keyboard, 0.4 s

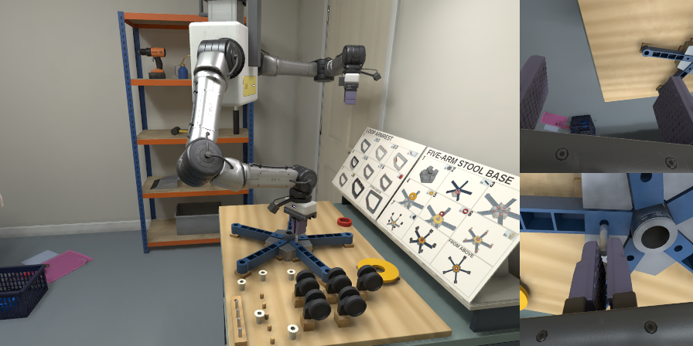R 130 474 939, 0 100 0, -63 0 77, 6. L 362 94 1327, 0 100 0, -20 0 -98, 94. Base. Camera 1406, 0 29 96, 100 -1 0

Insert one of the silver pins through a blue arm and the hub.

R> f4 x6
